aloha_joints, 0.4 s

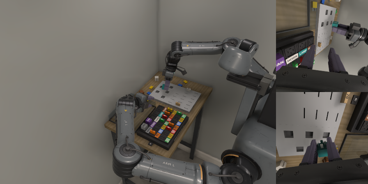R joints 113 32 -121 69 -67 36 105, 622 -249 84, 4 27 -96, -44 87 23, 27. L joints 99 33 -102 85 -27 37 -14, 582 -23 143, -1 -85 -53, 0 -53 85, 37. Torso joints 379. Base. Camera 21 652 948, 53 -55 -64, -76 -65 -7
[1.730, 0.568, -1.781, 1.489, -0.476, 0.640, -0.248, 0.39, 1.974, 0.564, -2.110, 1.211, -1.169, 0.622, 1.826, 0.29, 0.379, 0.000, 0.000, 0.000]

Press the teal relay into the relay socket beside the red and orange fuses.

[1.688, 0.560, -1.755, 1.458, -0.427, 0.648, -0.245, 0.39, 1.991, 0.564, -2.053, 1.406, -0.899, 0.692, 1.336, 0.24, 0.379, 0.000, 0.000, 0.000]
